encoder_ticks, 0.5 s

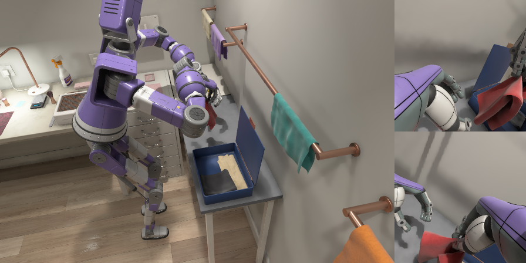R joints 88 34 -73 134 39 -102 80, 412 -39 998, 0 0 -100, 100 10 0, 0, tips 14 38 125, 22 51 126, 3 52 126, -12 47 122. L joints 86 58 -98 106 138 -12 -10, 437 54 905, -28 -76 -58, -94 34 1, 39, tips 15 -20 124, 21 -75 125, 4 -75 125, -12 -75 122. Torso joints 460. Base. Camera 232 -1134 1757, 8 75 -65, 99 -16 -6
3052,2437,1218,3576,2497,884,2961,0,14,38,125,22,51,126,3,52,126,-12,47,122,3029,2703,930,3251,3613,1912,1935,39,15,-20,124,21,-75,125,4,-75,125,-12,-75,122,460,0,0,2048

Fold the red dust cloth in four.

3052,2437,1218,3576,2497,884,2961,0,16,51,121,21,45,124,4,49,124,-12,48,122,3067,2667,834,3297,3586,2049,1989,40,15,-20,124,21,-75,125,4,-75,125,-12,-75,122,460,0,0,2048
